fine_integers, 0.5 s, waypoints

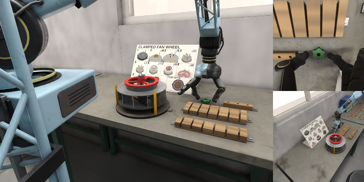R 650 -433 40, 0 0 -100, 25 97 0, 58, tips 0 -42 176, 30 125 157, 0 39 178, -30 125 157. Base. Camera -235 -378 400, 88 31 -35, 31 -95 -6
64993,-43319,3998,4022,31114,-7,5809,0,-4237,17572,3034,12488,15687,0,3902,17793,-3035,12473,15661,0,0,0

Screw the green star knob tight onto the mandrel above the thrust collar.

65030,-43208,2765,4020,31104,-14,4180,0,-3374,17580,3034,12484,15688,0,2999,17795,-3034,12481,15651,6,-1,4
